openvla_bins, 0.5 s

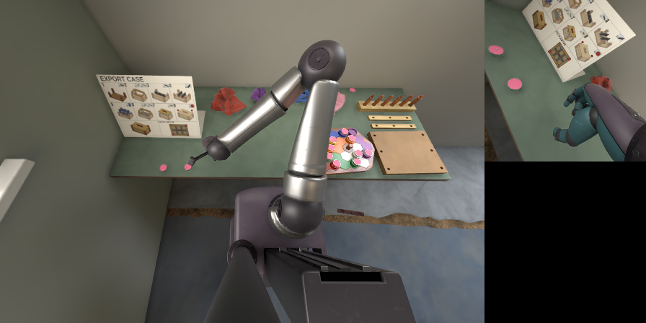R -145 -37 763, 1 42 91, -51 -78 36, 30, tips 15 16 124, 15 78 125, 6 44 74, -9 40 66, -21 39 60. Base. Camera 797, 0 -41 -91

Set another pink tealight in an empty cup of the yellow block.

43 153 146 129 124 121 79 128 128 128 128 128 128 128 128 128 128 128 128 128 128 128 128 128 128
